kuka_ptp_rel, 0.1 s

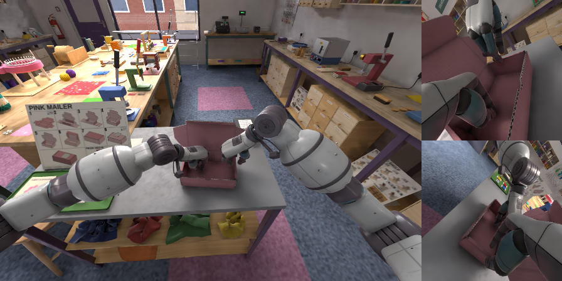R joints 60 37 -37 117 64 -87 -39, 626 -100 97, 24 -16 -96, 6 99 -15, 9, tips 21 37 153, 24 78 153, 9 55 81. L joints 69 46 -63 115 50 -52 11, 651 50 22, 13 -7 -99, -61 78 -13, 0, tips 18 -54 151, 25 -65 155, 9 -56 79. Torso joints 484. Base. Head 0 42. Camera 192 2 605, 75 0 -67, 0 -100 0

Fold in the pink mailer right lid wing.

R: PTP_REL {A1 -1.47, A2 1.13, A3 2.40, A4 -0.47, A5 3.52, A6 1.50, A7 -1.00}
R: GRIP(12.5)
R: SET_thumb({thumb_x -0.1, thumb_y 2.1, thumb_z 0.1})
L: PTP_REL {A1 -0.03, A2 0.11, A3 0.02, A4 -0.06, A5 0.18, A6 0.18, A7 -0.14}
